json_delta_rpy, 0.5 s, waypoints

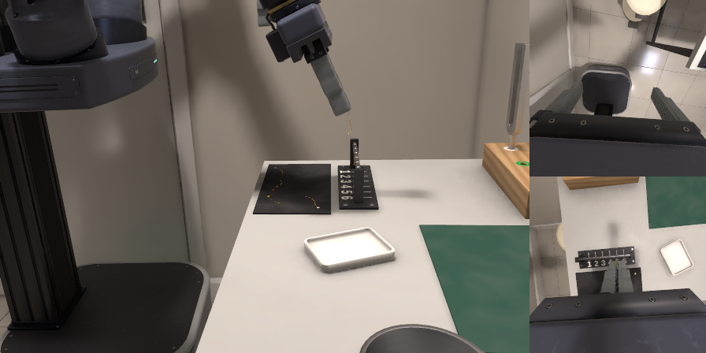R 544 -476 124, 40 -4 -91, -8 -100 1, 2. L 438 -81 204, 0 0 -100, 0 -100 0, 110. Camera 489 -1102 269, -6 93 -35, 100 5 -5

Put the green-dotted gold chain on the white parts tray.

{"right": {"position": {"x": -2.3, "y": -105.5, "z": -13.2}, "rotation": {"roll": -0.5, "pitch": 10.1, "yaw": -0.6}, "grip": 0.00}, "left": {"position": {"x": 0.2, "y": -0.6, "z": -0.2}, "rotation": {"roll": 0.0, "pitch": -0.1, "yaw": 0.0}}}
